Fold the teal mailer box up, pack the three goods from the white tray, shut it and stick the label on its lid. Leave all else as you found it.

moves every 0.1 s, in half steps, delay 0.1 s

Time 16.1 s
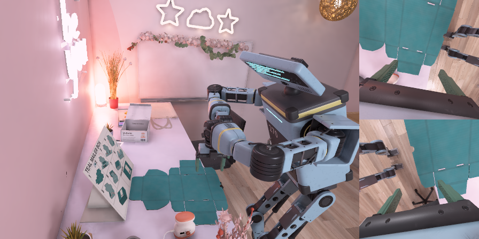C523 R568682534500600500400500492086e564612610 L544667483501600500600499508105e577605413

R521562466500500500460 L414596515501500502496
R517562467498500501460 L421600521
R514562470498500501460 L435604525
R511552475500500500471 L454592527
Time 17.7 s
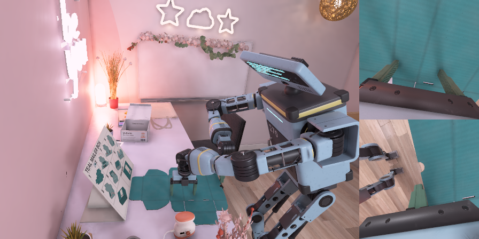C523 R572711523500600500400500492000e563630595 L518708491500600500600500508102e571628441

R489494499
R489490499
R489480499 L502516499
R487470498
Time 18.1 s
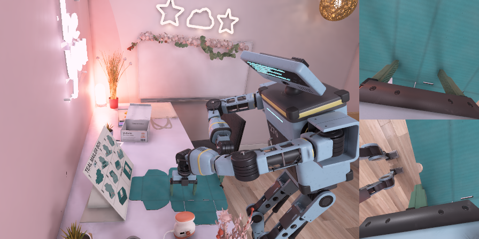C523 R572711523501600501400501492000e563630595 L518708491500600500600500508102e571628442

R480460498
R473454496
R461452496
R450454495
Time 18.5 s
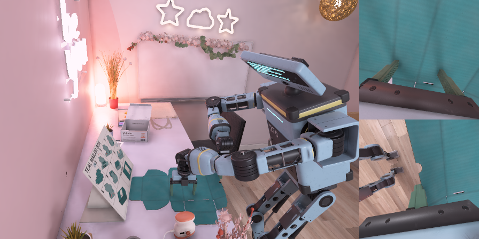C523 R569704523501600501400501492000e562626596 L517708491500600500600500508101e571628442

R441464494e492468501
R435478494e492476496
R433494494e496490493
R434506496e497498490
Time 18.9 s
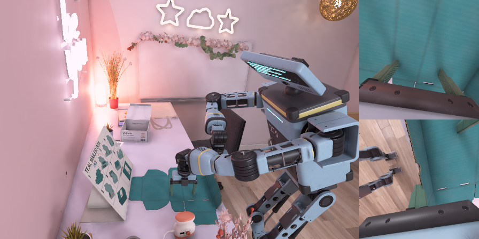C523 R560696522501600500400501492000e561620596 L517708491500600500600500508101e571628442

R438516497
R442524497
R453532498
R462538500
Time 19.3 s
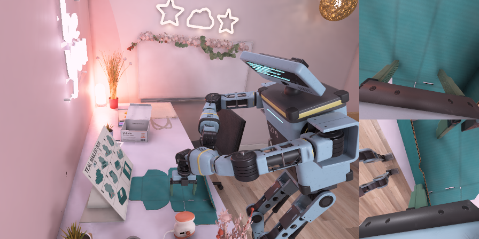C523 R547698521501600500400501492000e560621593 L517708491500600500600500508101e571628441

R473542500
R477546501
R479544500
hold
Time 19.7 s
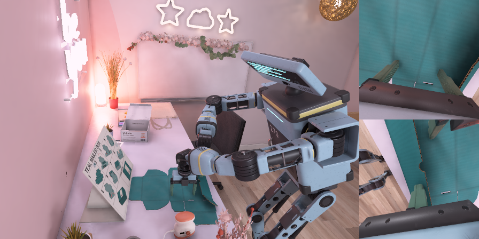C523 R543702520501600500400501492000e560624591 L518708491499600500600501508100e571628442

hold
hold
hold
R492524502
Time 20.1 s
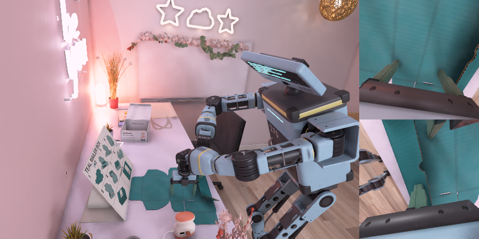C523 R542704520501600500400501492000e560624590 L518708491500600500600500508100e571628442

R508492504
R528462503e498474520
R552456504e498470521
R565464506e501478523 L501514497
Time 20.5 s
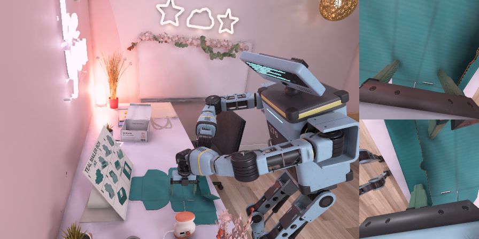C523 R544701521500600500400500492000e560622592 L518708491500600500600500508100e571628441

R568482514e504490526 L506500498
R560498525500500500513e507500529 L517486501499500498490
R548504531e508502533 L547484508500500500500
R534506533499500498529e508502533 L581494516500500500479
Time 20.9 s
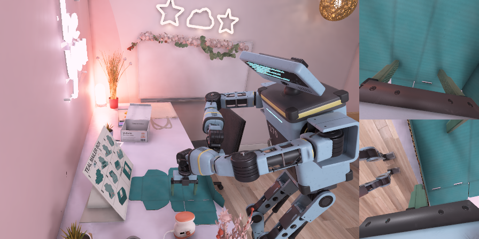C523 R558696524499600500400499492000e561620598 L519707491500600500600500508101e571627439

R528508535 L598504519
R527510540500500500519 L592506517
R529512543 L558518511500500500500
R529516543502500499512 L522528503
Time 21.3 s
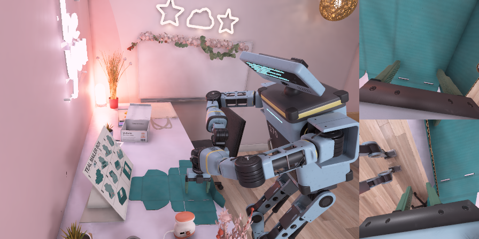C523 R565697531499600500400499493043e563620606 L538706494500600500600500508087e573627430

R524514534 L503520501
R516512524 L500516500
R507508515499500498500
hold
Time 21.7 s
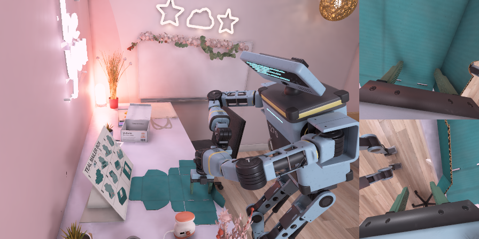C523 R570700539499600500400499493055e566621612 L540708495500600500600500508080e574628430

hold
hold
L500516500
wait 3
R475500521
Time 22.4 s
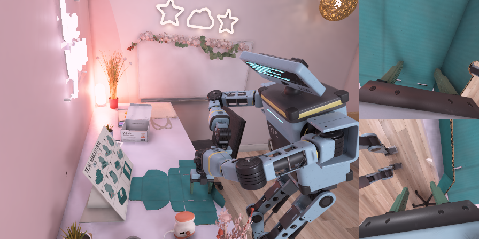C523 R570700540500600500400500493055e567622613 L540708495500600500600500508080e574628430

R454500540500498500500
R444500535
R445500518e502484508
R444500503
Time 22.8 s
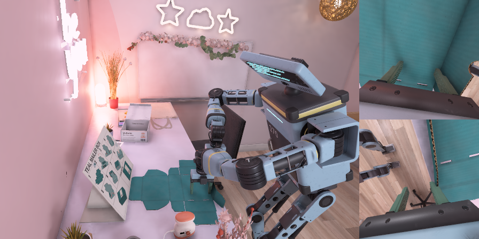C523 R561700546500600500400500492055e569620618 L540708495500600500600500508080e574628430

R449500491
R457502476
R461500462
R471502450
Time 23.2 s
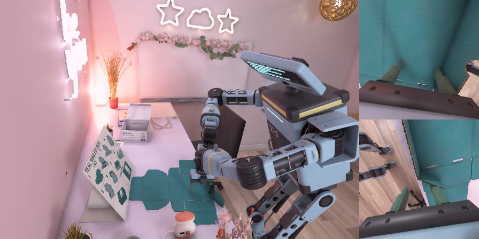C523 R551700542500600500400500492055e567618614 L540708495500600500600500508080e574628430

R482502445500500500496
R489502440
R492502442500500500476e483502447
R504500461
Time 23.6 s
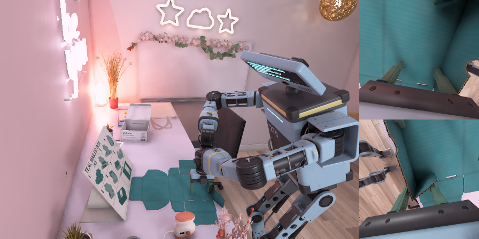C523 R548700531500600500400500492044e563620603 L540708495500600500600500508080e574628430

R518500484498500501481
R516500497
R506500500500500500491
R503500501500500500491
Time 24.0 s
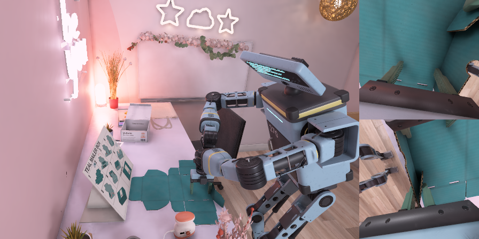C523 R551700527500600500400500492013e562620599 L540708495500600500600500508079e574628430

R500500500500500500497
hold
hold
hold
R498500501500500500527
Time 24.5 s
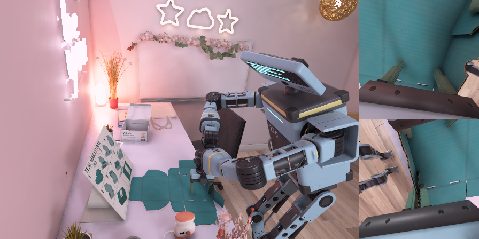C523 R551700527500600500400500492008e562620599 L540708495500600500600500508079e574628430

hold
hold
R500502500
R497502503499500498515
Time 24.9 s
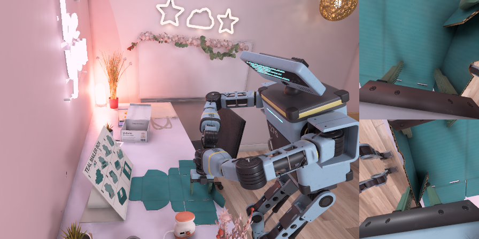C523 R551700527499600500400499492035e562620599 L540708495500600500600500508079e574628430

R487502519
R475500540
R475498560
R483496571500504500493
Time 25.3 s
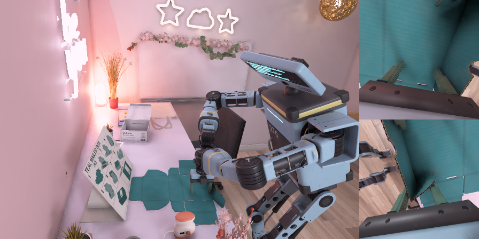C523 R548700533500600500400500492051e562620603 L540708495500600500600500508079e574628430

R477498558500520500500
R464502537500540500491e507494521
R453504523500556500500
R446506522500564500492
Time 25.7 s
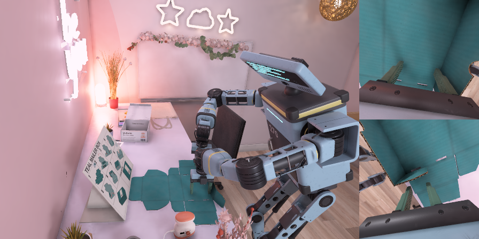C523 R542700544500600500401500512036e566618612 L540708495500600500600500508079e574628430

R441506519500566500500
R440508515500566500492
R439508513500566500500e494506481
R439510513500566500492e493504479
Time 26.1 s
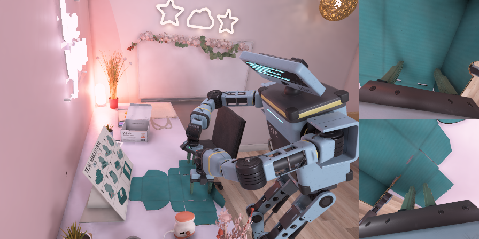C523 R529701548500600500419500558020e566620611 L540708495500600500600500508079e574628430

R439508511498566501500e493508477
R439510511498566501495e492512475
R439508513500566500500e493510471
R441508513500562500495e492510467
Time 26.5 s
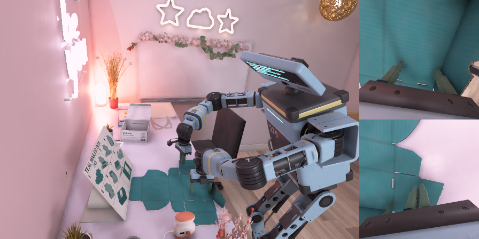C523 R516703550500600500457500590005e564622606 L540708495500600500600500508079e574628430

R451506510500552500500
R464508507500540500500
R478504503501522502500
hold
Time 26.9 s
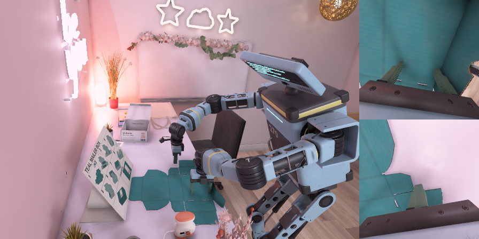C523 R507704552501600500491500600000e562624599 L540708495500600500600500508079e574628430

hold
hold
R495518497
R492534494500498500500
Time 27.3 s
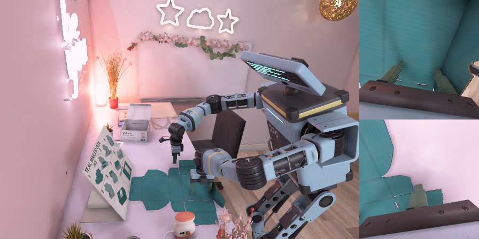C523 R506704552500600500492500600000e562624599 L540708495500600500600500508079e574628430

R496534495
R497520497
R498510492
R498506488
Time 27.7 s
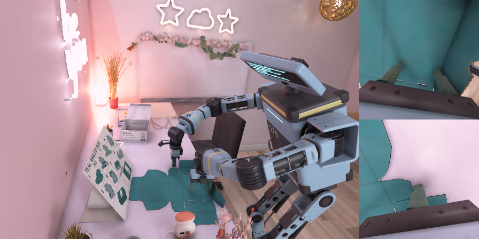C523 R506710551500600501491499600000e562628595 L540708495500600500600500508079e574628430

R501506483
R502504480
R501500483494500500500
R500496487487500500500
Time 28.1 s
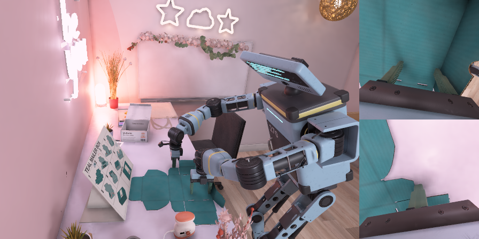C523 R506710549500600501491499600000e562628594 L540708495500600500600500508079e574628430

R501486485478498497500
R503476482472498497500
R503468476472500497500
R504462467479500498500e502486520
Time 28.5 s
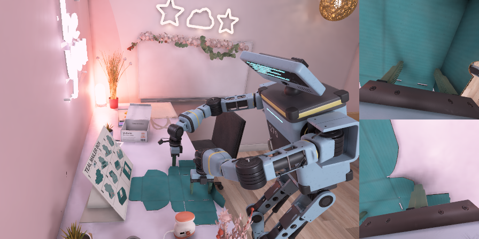C523 R506706549501599486491514599000e563628599 L540708495500600500600500508079e574628430

R506458452496498499500
R508462441515498501500
R510478434525498500500
R510502434527498500500
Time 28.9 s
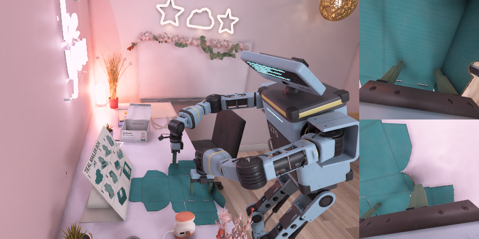C523 R506696541500599489491511599000e562623598 L540708495500600500600500508080e574628430

R510528438519498500500
R503528451
R504534465
R500538475
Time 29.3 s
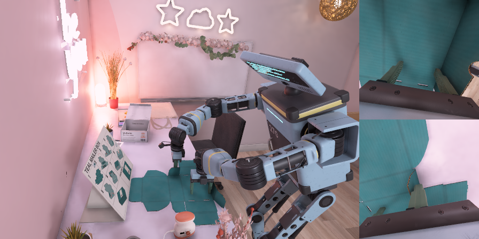C523 R508701529500600501490499600000e560624582 L540708495500600500600500508080e574628430

R500538485
R498534494
R498522501
hold
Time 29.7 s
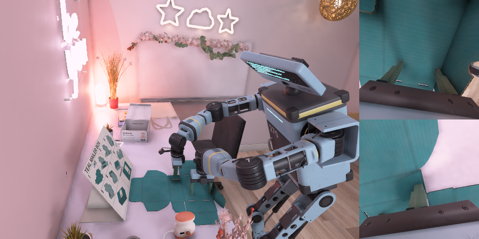C523 R508708526500600500490500600000e561628577 L540708495500600500600500508080e574628430

hold
R498498501
R498474501e493480511
R502454499500496500513e490468520
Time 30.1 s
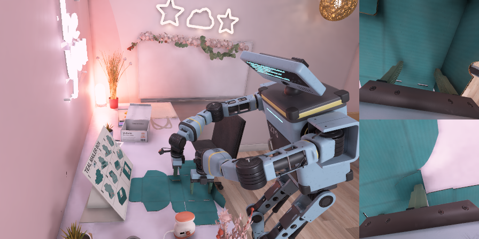C523 R508707526500600500490500600000e561628577 L540708495500600500600500508080e574628430

R518464496500472500500e494474527
R536488495500446500527e499488530
R544502492500432500500e500496527
R546504492502430499514e501496523
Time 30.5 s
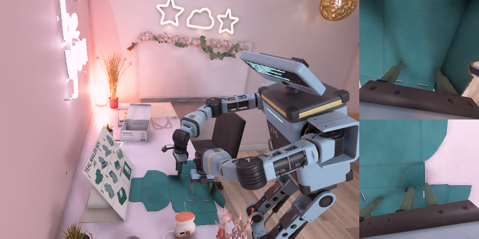C523 R513701526499600500464500593027e560623582 L540708495500600500600500508080e574628430

R546508492501430497500e500498519
R543510490501430497513e500500515
R543514488500432500500e501502510
R543516488500432500513
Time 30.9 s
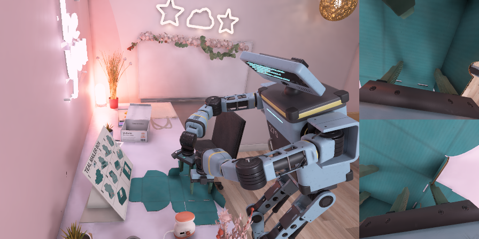C523 R523702523500600500422500563053e560623587 L540708495500600500600500508080e574628430

R541518489500430500500
R541520489502430499513 L500510500500502500496
R540518487502430499500 L499480496
R538520488500436500500e501502496 L498442492500502500492e493462483
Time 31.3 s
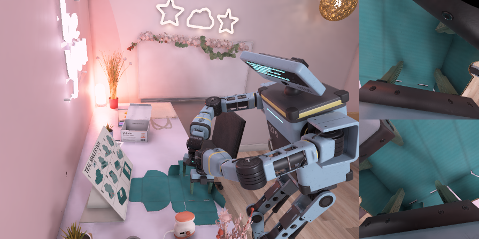C523 R532706521499600500401499515080e560624588 L541708495500600500600500508080e574628430

R529524493500460500500 L503406489e494442475
R516528499 L519398486500500500488e501442464
R506520500 L553424475e513458448
L585460464499500498495e522478438
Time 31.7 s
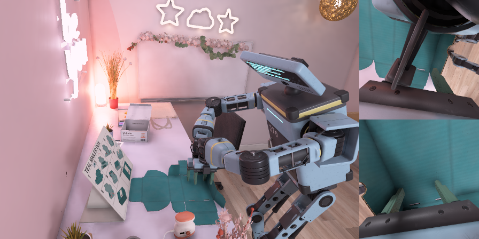C523 R537709520499600500400499490079e560625587 L543689492499600500600501508067e573618424

L603486461e528492436
L605500462500500500495e532500442
L597526467e530516455
L580552474e524530471
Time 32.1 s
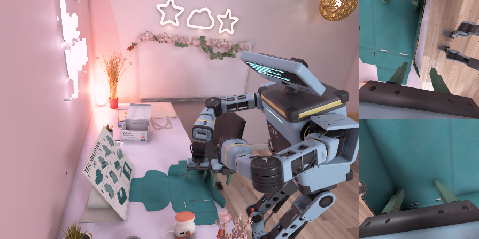C523 R537709520500600500400500490079e560625587 L565686484499600500600501508057e579615411

L550566486
L522560495
L506538500
L500514500499500498497
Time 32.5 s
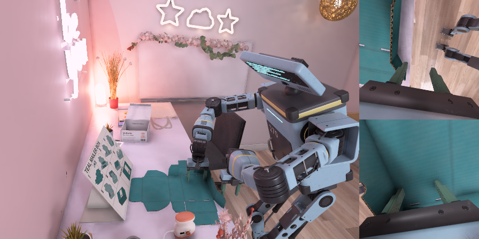C523 R537709520501600500400501490079e560625587 L575699481500600500600500508057e583622407

hold
hold
hold
hold
L491502478500496500500
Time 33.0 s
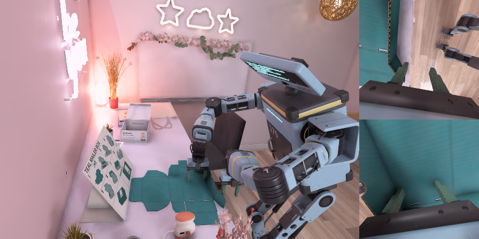C523 R537709520500600500400501490079e560625587 L574699481500600500600500508054e583623408

L480502456500494500500
L463500457500496500500
L453500471500498500500
L448500487
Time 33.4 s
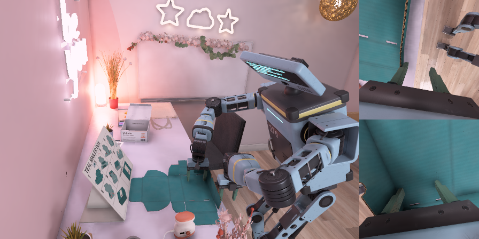C523 R537709520500600500400500490079e560625587 L569699474500600500599500511054e586622403

L449502499
L450500516e479494528
L454500527e474496536
L463500543e472502543
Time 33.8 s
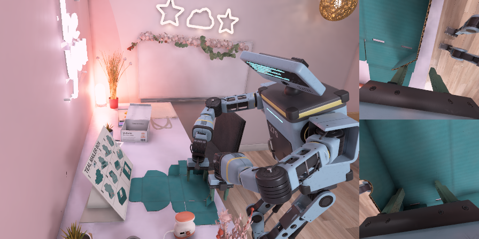C523 R537709520500600500400500490079e560625587 L558700475501600500599499511054e584621405

L473500553501500502496e472506549
L477500558
L482500554500500500476
L500500538
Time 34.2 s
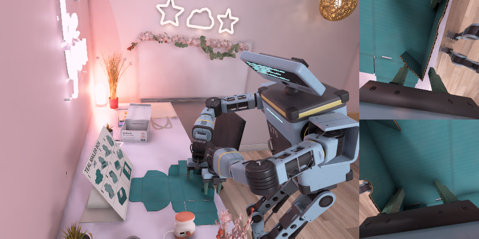C523 R537709520500600500400501490079e560625587 L552700486500600500599500511043e578621415

L516500518500500500482
L516502505
L509502501500500500489
hold
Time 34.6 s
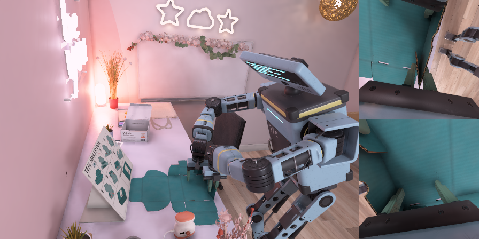C523 R537709520500600500400500490079e560625587 L555700490500600500599500511012e576623420

hold
hold
L502500499500500500527
hold
hold
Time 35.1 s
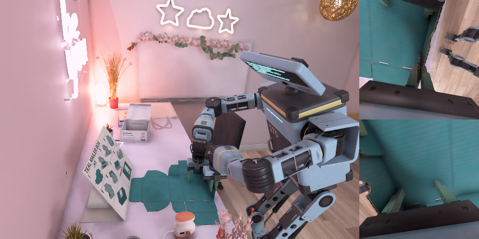C523 R537709520501600500400501490079e560625587 L555700490499600500599501511017e576623419

hold
L497502497499500498515
L489502478
L484500457
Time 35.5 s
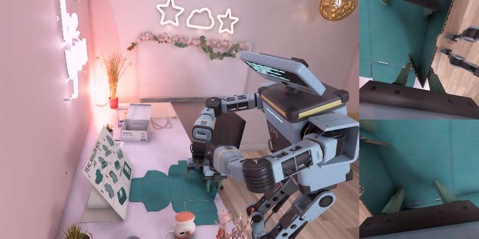C523 R537709520501600500400501490079e560625587 L555700490500600500599500511049e576623419

L490496436
L498496427500496500493
L489498439500480500500e524488457
L474500458500460500486e514494477
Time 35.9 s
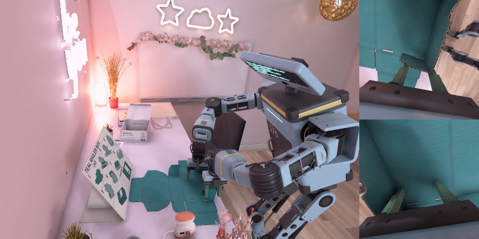C523 R537709520501600500400501490079e560625587 L553699478500600500599500512050e581621410

L458504467500444500500e507502489
L450508470500436500492e503506497
L447508471500434500500e499506503
L445508473500434500492e496508508
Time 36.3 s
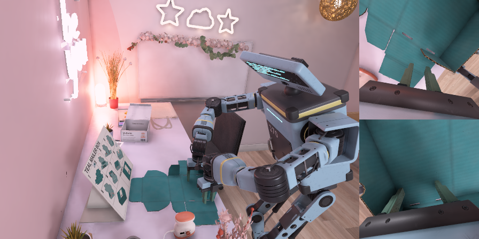C523 R537709520501600500400501490079e560625587 L545700470500600500588500548028e583621407

L443508474500434500500e495510512
L442506477501434502492e494508514
L444508476501434502500e491508518
L444510476500434500495
